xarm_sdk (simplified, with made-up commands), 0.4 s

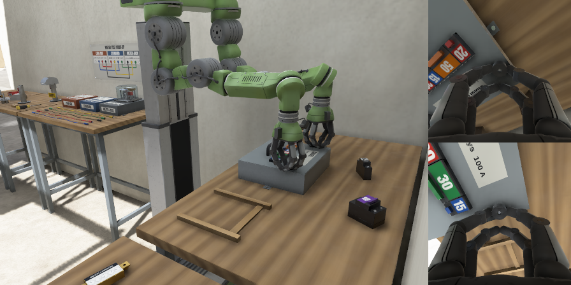R 554 -187 88, 0 0 -100, 95 -31 0, 20, tips 18 -18 147, 18 18 146, -18 7 143, -18 -6 143. L 573 63 89, 0 0 -100, 62 78 0, 21, tips 19 18 146, 18 -19 147, -18 -7 143, -18 7 142. Base. Camera 907 -1057 485, -56 76 -32, 81 58 -4
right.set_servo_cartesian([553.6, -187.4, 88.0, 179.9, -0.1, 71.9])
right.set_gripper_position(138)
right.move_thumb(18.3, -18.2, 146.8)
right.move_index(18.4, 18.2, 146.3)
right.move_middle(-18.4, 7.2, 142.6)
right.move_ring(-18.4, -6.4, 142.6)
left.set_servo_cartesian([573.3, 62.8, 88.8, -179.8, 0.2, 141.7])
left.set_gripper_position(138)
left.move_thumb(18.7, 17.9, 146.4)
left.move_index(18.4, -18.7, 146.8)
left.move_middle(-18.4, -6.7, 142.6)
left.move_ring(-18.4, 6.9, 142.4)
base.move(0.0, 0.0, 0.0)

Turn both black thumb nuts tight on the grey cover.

right.set_servo_cartesian([542.2, -177.8, 88.4, 179.9, -0.1, 17.3])
right.set_gripper_position(39)
right.move_thumb(18.1, -7.1, 142.7)
right.move_index(18.4, 4.4, 141.0)
right.move_middle(-18.4, 5.0, 141.5)
right.move_ring(-18.4, -4.7, 141.8)
left.set_servo_cartesian([558.8, 56.0, 89.1, -180.0, 0.1, 88.1])
left.set_gripper_position(39)
left.move_thumb(18.4, 8.8, 143.2)
left.move_index(18.4, -5.4, 141.8)
left.move_middle(-18.4, -4.4, 141.7)
left.move_ring(-18.4, 4.6, 141.5)
base.move(-0.1, -0.1, 0.0)
